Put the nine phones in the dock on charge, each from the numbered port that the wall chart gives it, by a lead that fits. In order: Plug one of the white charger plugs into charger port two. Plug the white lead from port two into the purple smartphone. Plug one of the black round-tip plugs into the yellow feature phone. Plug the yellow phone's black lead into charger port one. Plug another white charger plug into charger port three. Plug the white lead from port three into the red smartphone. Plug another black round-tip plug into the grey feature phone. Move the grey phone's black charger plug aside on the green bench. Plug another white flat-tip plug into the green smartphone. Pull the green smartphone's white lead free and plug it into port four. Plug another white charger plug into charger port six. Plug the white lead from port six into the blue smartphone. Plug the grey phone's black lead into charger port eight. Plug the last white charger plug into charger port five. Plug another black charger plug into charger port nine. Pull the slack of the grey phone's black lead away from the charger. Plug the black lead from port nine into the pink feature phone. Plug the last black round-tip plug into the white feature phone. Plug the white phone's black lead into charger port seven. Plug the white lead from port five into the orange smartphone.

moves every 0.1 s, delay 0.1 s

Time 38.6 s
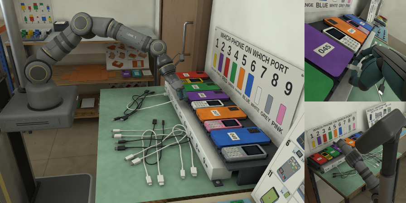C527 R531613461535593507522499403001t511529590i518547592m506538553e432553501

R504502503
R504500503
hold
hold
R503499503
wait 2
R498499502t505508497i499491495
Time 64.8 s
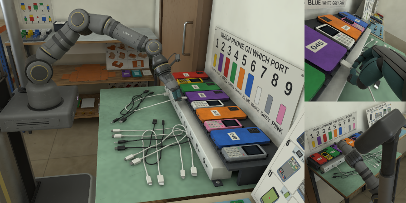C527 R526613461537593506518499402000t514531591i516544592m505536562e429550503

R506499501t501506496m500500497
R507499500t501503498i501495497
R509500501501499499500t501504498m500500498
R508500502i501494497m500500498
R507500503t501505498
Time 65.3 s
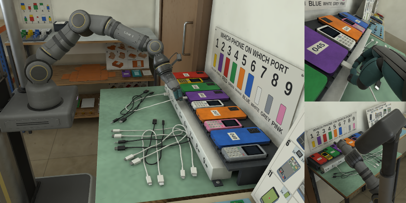C527 R527613460536593506518500402000t514531590i516544592m505536559e430551503

R507499503
R504500502t501507497i501493496m500501498
R501500502
R499500501t501508496i501491495
R498500501
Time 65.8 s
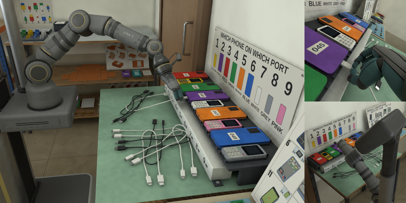C527 R527612460537593507518500402000t515531590i517544592m505537556e429550503

Rt501509495i501490494m500500498
R498500500t501510495i502490493
hold
Rt501511494i502489492m500500499
hold
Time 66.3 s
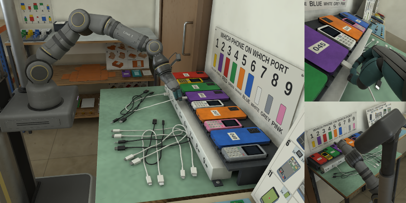C527 R527613461537593507518500402000t515531590i516543592m505537554e429550503

hold
Rt501510495i502490493
Rt500503498i500499497m500500503
Rt500494500i499510499m500500505
Rt499491501i498513500
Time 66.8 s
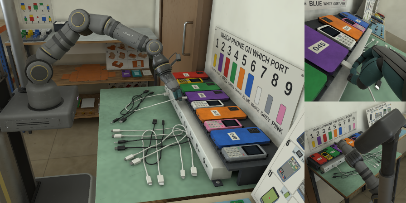C527 R527613461537593507518500402000t515531590i516544591m505537555e429550503

Rt499490502i498512501m500500502
Rt500495500m500500502
Ri500502500m500500504
hold
Rm500500502
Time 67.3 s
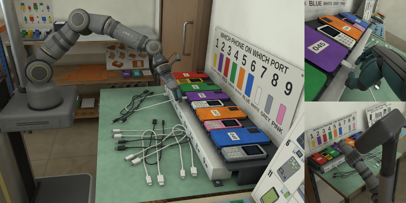C527 R527613461537593507518500402013t515522590i514557592m505537561e429550503

hold
R496495502500499500500
R489486506500496500500
R479482514500491500500
R472486525500485500500
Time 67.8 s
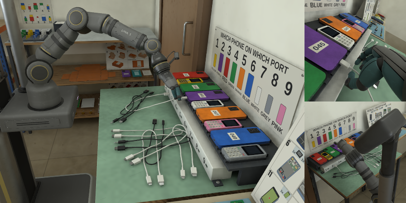C527 R524609463537592508522500403013t515522590i514557592m505537562e425546503

R466494533501479501500
R464500539502476502500
R467502538504477503500t500501500i500499500
R472502532505480503500t500505499i501495498m500500499
R478501526505484503500t500501500i500498500m500499500
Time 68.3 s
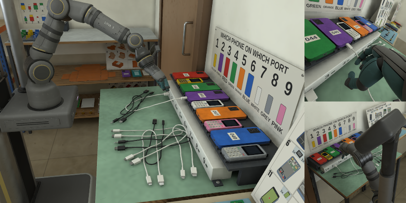C527 R510608477531593521550503413010t515523590i515556591m505537562e409535500

R481501522505486503500t500505498i501495498m500500499
R482500521504486503500t500499500i500499500m500500501
R482500520504487503500t500499501i500501501
R482500520504487503500
R483501520504487503500t500499501
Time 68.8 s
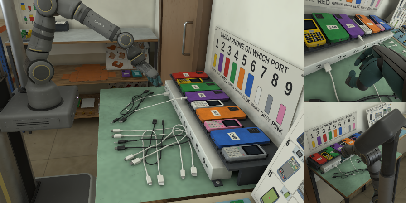C527 R502609486522592532565510425009t515524590i515554592m505537562e401532494

R481505524501486501500
R479511531498484498500
R482520532494486495500
R490527527493491493500
R498526519494496493500
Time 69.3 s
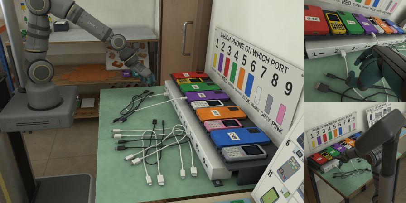C527 R495614497519593532578505438009t515524591i515555592m505537562e397530493

R501517511497498495500
hold
R500502501
hold
hold
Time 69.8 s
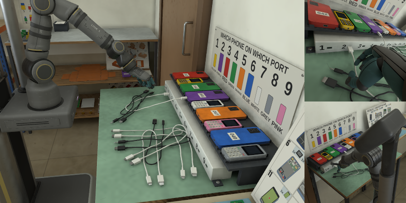C527 R495618500523593530580500439009t515524591i515555592m505537562e398531496

R504505503500495500500
R507511506500490500500
R510517509500486500500
R511519510500484500500
R510519509500486500500
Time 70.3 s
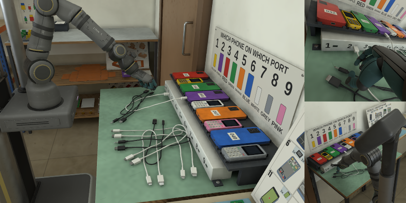C527 R497623503518593532587500450009t515524591i515555592m505537562e403532496

R508518506501490500500
R506515503
R507511499501499500500
R508508497500502500500
R510505496500504500500
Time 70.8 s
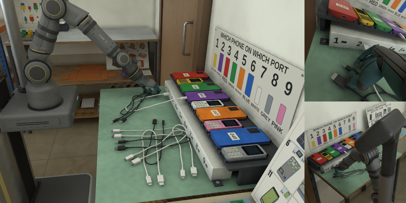C527 R501629504516593534590500457009t515524591i515555592m505537562e409535494

R508504496
hold
R503502499
R501501500t500503500i500497500
Rt500505500i500495500
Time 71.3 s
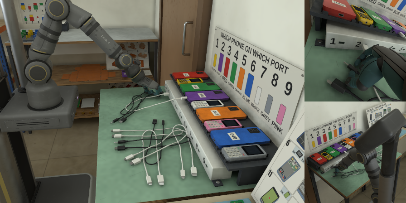C527 R502630503516593533589500455008t515525591i515554592m505537562e411535495

Ri500495500
Ri500495500
Ri501495500
Rt500497500i500499500
Rt500500499i501497499m500500499
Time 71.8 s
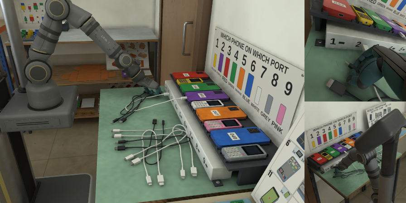C527 R502629503517593533589500455002t515528591i515548592m505537562e411535496

Rt501503498i501495497m500500497
hold
Rt500503499i500497499m500500497
Rt500502500m500500497
hold
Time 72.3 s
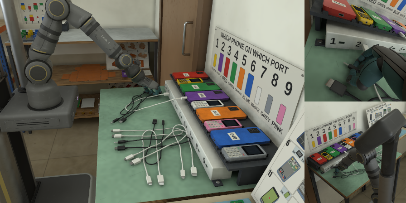C527 R502630503517593533589500455001t515528590i516546592m505537558e411536496

hold
R500488499500501500500t500503499
R500478499500502500500i500497498m500500499
R501472497502506503500i501496498m500500498
R501473496504511506500t501504498
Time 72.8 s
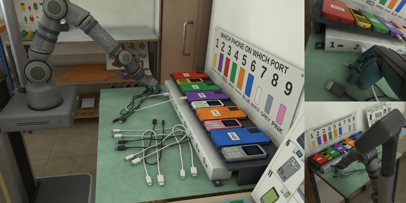C527 R502624503517593533588501453001t514528590i516546591m505537556e408534494

R501479494505516509500m500501498
R501485493506519510500
R501488492507521509500
R502490492507521508500
R502491492504523504500
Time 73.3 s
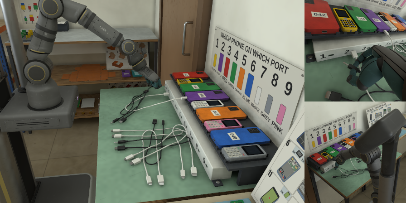C527 R503618500515592537572516433001t515528590i516546591m505538554e407533493

R501491493500523501500
R501492494496521499500
R501493494495518498500
R501495495495515497500
R501495495495514497500
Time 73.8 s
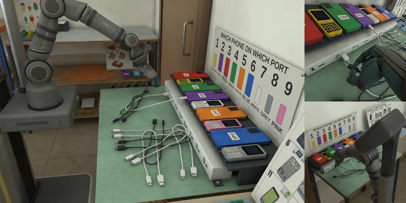C527 R503615498525592530550514415001t515529590i516546591m505538554e407534496

R501496496494513498500
R501495496494513498500
R501495496494513498500e505503505
R501495497495513498500
R504496497494515498500
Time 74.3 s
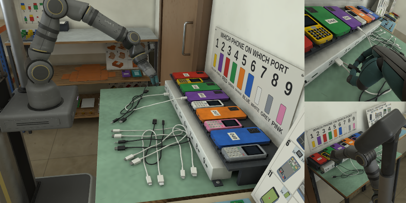C527 R504613496532593517534505406001t515529590i516546591m505538554e408535499

R508496497493516498500
R515498499494513499500
R520500501
R517501501
Rt501504499i501496498
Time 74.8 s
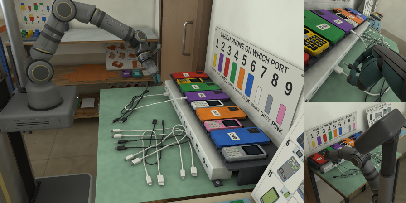C527 R509612495535593506519499402001t515529590i516546592m505538554e415539504

Rm500500499
Ri500496498
Rt501503499
hold
R500499500500501500500
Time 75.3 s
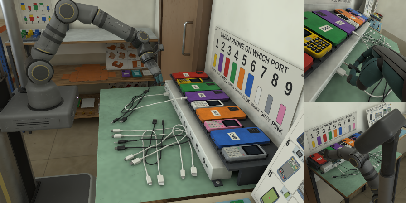C527 R510612495535593506519499402001t515529590i516546592m505538553e415539504

hold
hold
hold
R506500500500499499500
R512501501500499498500
R517502501500499497500
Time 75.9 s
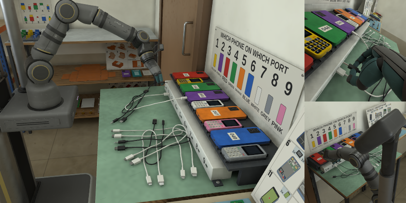C527 R511612495536593505519498402001t515529590i516546592m505538553e416540504

R519501501500499497500
R520502501500498497500
R519501501499498497500
R516501502
R512500501
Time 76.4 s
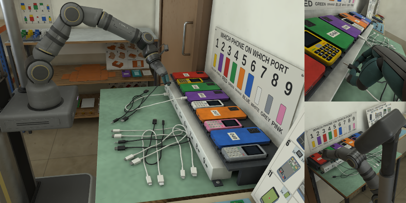C527 R519613496539592506521497402001t515529590i516546592m505538553e421544506

R509500501500500499500
R508500501
hold
hold
hold
